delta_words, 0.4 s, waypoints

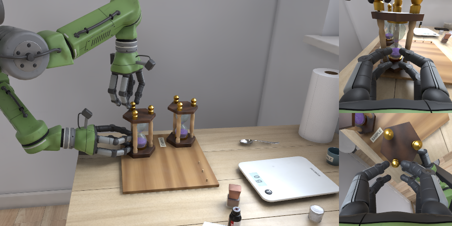R -111 348 855, 0 100 0, -48 0 -88, 23, tips 18 -20 146, 18 20 147, -18 19 146, -18 -19 146. L -110 458 812, 95 16 26, 27 -1 -96, 13, tips 18 15 146, 18 -15 146, -18 -15 146, -18 15 147. Base. Camera 506, 1 41 91, 100 -4 0

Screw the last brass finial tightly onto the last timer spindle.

R near 15 ccw 49 close 4t500503500i500496500m500498500r500502501 L left 2 down 9 away 3 tipleft 1 open 1i500500501m500498501r500500500 B500500500
